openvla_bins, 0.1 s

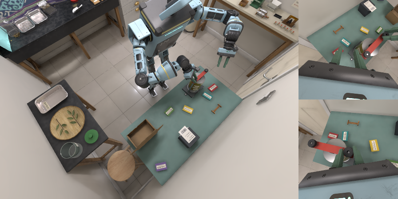R 358 -154 1048, 62 51 60, -39 86 -33, 29. L 554 -260 1032, -12 87 48, -98 -18 9, 35. Base. Camera 1168, -2 -37 -93

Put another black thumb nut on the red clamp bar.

128 128 128 128 128 128 100 128 128 128 128 128 128 82 128 128 128
